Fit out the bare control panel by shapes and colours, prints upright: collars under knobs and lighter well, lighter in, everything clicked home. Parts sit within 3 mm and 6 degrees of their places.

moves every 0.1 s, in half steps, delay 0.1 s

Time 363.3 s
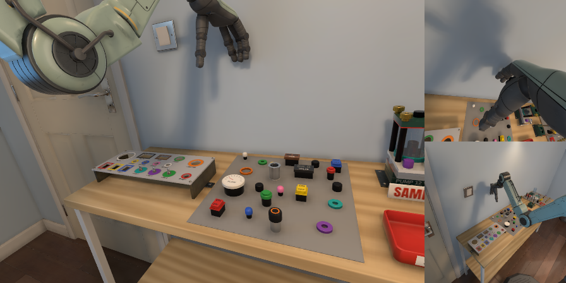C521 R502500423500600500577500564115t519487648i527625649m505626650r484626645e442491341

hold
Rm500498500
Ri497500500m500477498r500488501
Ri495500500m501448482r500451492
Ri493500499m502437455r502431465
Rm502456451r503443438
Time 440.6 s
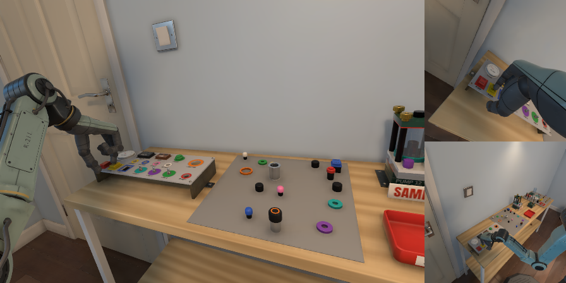C521 R410561405500600503543498590020t519528648i520584650m508552589r486549580e408551304

R499540497i500501501
hold
R498538496i499503501
hold
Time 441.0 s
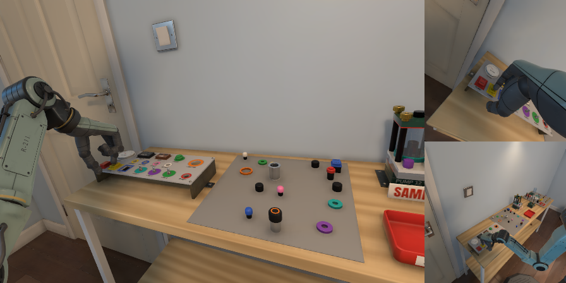C521 R410561406501600505544495590021t519527648i520583649m508552589r486549580e409551302

R498534496t500499501i499505502
R499516497i499506502
R507494497t500499500
R537472495492498502500i499505501
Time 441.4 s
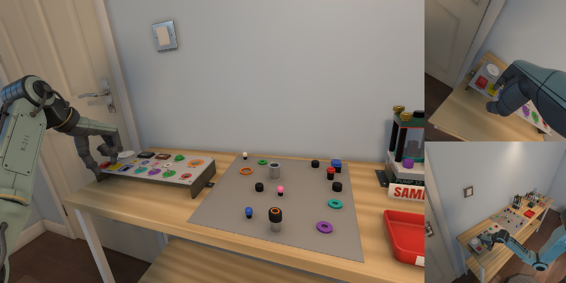C521 R410561405501600503543497590023t519526649i520585650m508552589r486549580e409552302

R569454492494496501500i499502500
R591464488497494501500i500498499
R602484485498494499500
R605496485500492500500
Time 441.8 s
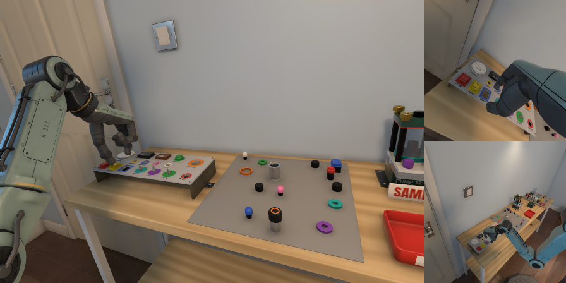C521 R426554403500600500540500592024t519526648i519587650m508552590r486549580e410551307

R607500486500490500500i500499500
R608500484498490499500
R606500483499490497500
R605502485501488498500
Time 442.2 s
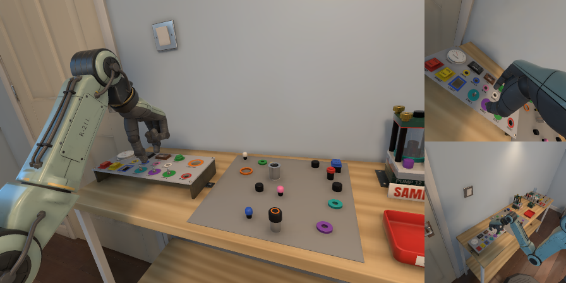C521 R449554399499600500533500594024t519526648i520586650m508552590r486549580e416551308

R607500486500488500500
R607500486498488499500
R605500485499488497500
R605500485501488498500
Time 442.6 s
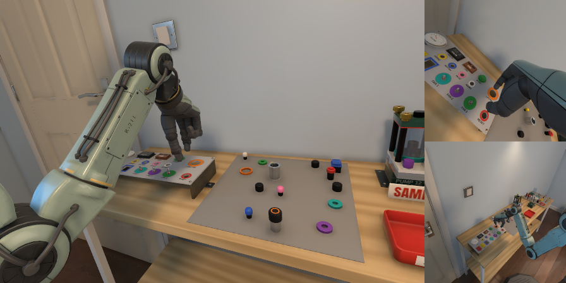C521 R473554396499600500523500597024t519526648i520586650m508552590r486549580e425549312

R605500485501488498500
R605500485500488500500
R607500486498488499500
R607500486499486497500
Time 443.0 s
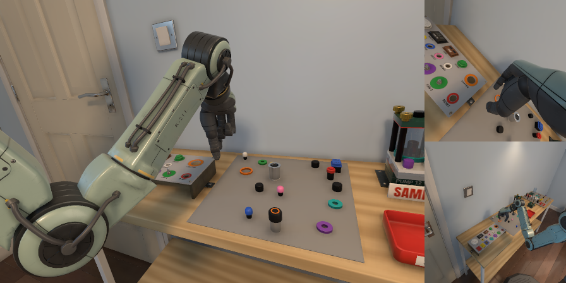C521 R496554392499600500514500599024t519526648i520586650m508552590r486549580e439545317

R605498485501486498500
R606498483501488498500
R606500483501490498500
R605500485500490500500
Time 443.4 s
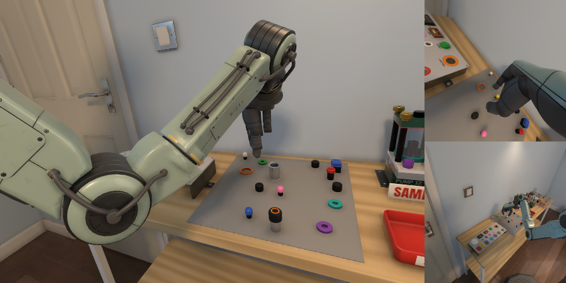C521 R520554388499600500503500600024t519526648i520586650m508552590r486549580e456537320

R604500486498490499500
R600500486499492497500
R594498487501492498500
R583502489501494498500
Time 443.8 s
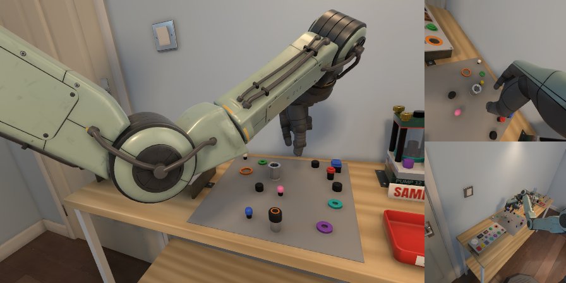C521 R543554385499600500495500600024t519526648i520586650m508552590r486549580e473525322

R570510491499496497500
R563516491499496497500
R555528493
R542544494
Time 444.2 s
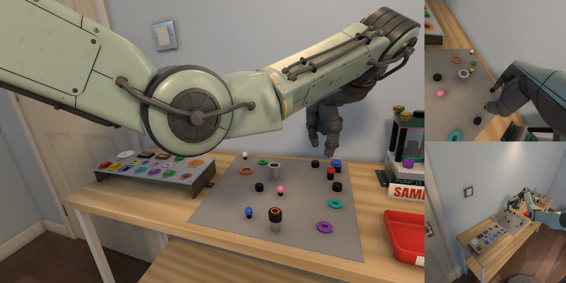C521 R559557383499600500491500600024t519526648i520586650m508552590r486549580e486511322

R524546496
R509538501
R501524503
hold
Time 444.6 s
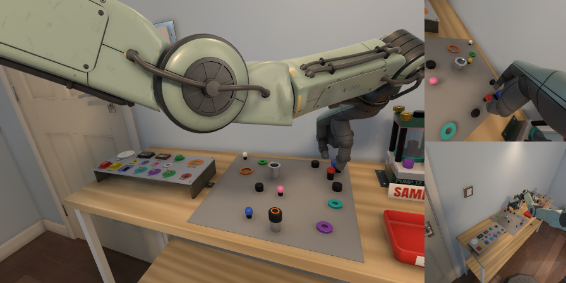C521 R563566382499600500492500600024t519526648i520586650m508552590r486549580e491504322

hold
hold
hold
R500512500t500502500i500497500
